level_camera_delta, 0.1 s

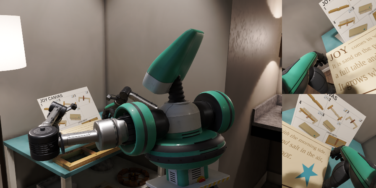R -181 551 1576, -9 99 -8, -70 0 72, 78, tips 9 1 124, 18 94 125, 4 93 125, -12 95 122, -28 94 107. L -423 552 1297, 7 99 9, 80 0 -61, 75, tips 11 -4 124, 18 -93 125, 4 -94 125, -13 -94 122, -27 -95 107. Base. Camera 676, 0 23 97, 100 -1 0

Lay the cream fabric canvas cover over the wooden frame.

R498525496500499501497t506503500i503497500m500500500r500500500l500501500 L504525503500501499503t504503500i503500500m500500500r500500500l500499500
